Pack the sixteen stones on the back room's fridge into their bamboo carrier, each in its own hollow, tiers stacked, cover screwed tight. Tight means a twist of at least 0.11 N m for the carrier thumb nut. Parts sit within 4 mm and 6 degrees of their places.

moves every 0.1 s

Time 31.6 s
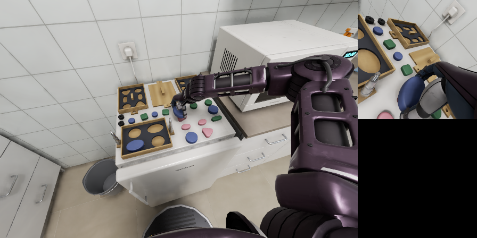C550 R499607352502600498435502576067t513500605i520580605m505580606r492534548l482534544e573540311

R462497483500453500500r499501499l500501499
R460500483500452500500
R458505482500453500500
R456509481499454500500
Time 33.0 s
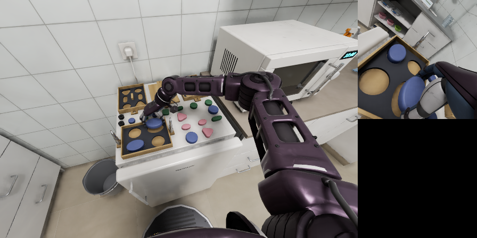C550 R472612340503600500401503485067t512500605i520580606m505580606r491536547l482535543e552553318

R499515499501483500500t501512501i499494501m500495500e489514501
R499519499500486500500t500504500i500498500m500498500
R499516499t500499500i500501500m500501500
R499510498t500497500i500503500m500503500
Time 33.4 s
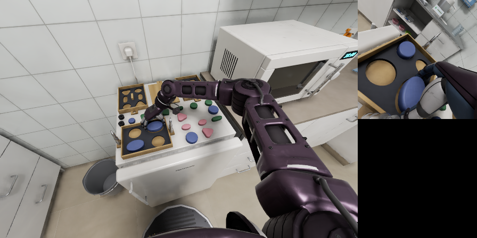C550 R472619340503600501405503469069t512499605i520580605m505581606r491536547l482535543e548559318

Ri500503500m500503500
hold
hold
hold
R500489499m500502500
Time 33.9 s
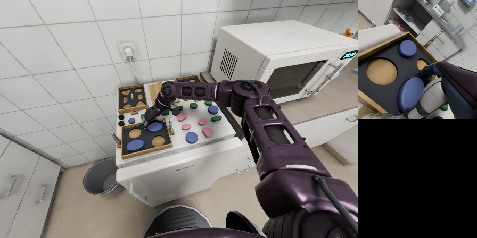C550 R472620340503600501405503469074t512497605i520583605m505583606r491536547l482535543e548559319

R501476498t501503500i500495500m500496500r500498508l500498507
R504462497m500496500
R510454495m500496500
R521454493t500502500e525471495
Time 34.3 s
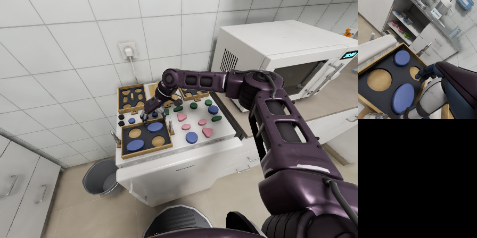C550 R475605339503600501405503469067t513500605i520578605m505579606r492534555l482533550e552552318

R532460490500501500500t500508501i500497501m500496500r500500499l501501499e535474491
R542475486500503500500t500501500i500499500m500499500r500500501l501500500e545484486
R549492483499504501500t500506500i500496500m500497500r500500499l500500499e550494481
R551507483499505501500t500498500i500501500m500499500r500500501l500500501
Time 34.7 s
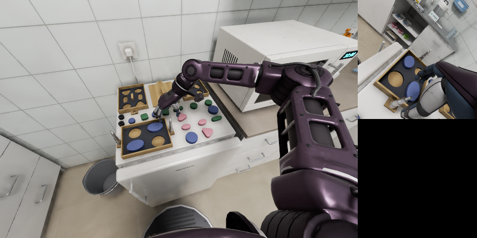C550 R493596334502600501404502474059t513505605i520575606m505577606r492534555l482533549e569545313

R550518484499506501500t500497499i500502500m500501500
R545526485499505500500
R540530486499505500500
R530526489
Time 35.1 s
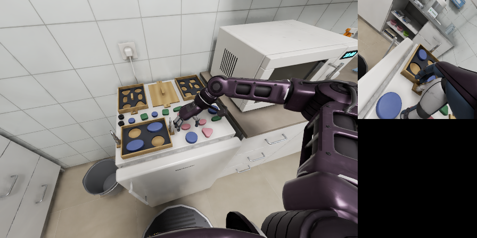C550 R510607329501600500402501481064t513501604i520578606m505578606r492534555l482533550e586550303

R519520493500502500500
R509511496500501500500
hold
hold
hold
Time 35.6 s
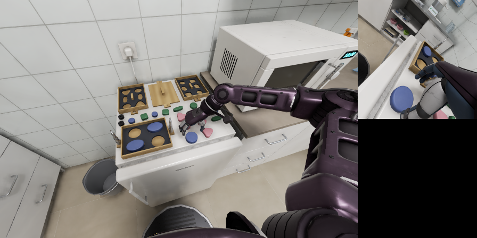C550 R514611327500600500402500482065t513501604i520578606m505578606r492534555l482533550e591552300

R499508500
R499517500
R499523499e496508503
R500523499t500506500i500497500m500495500e497507502
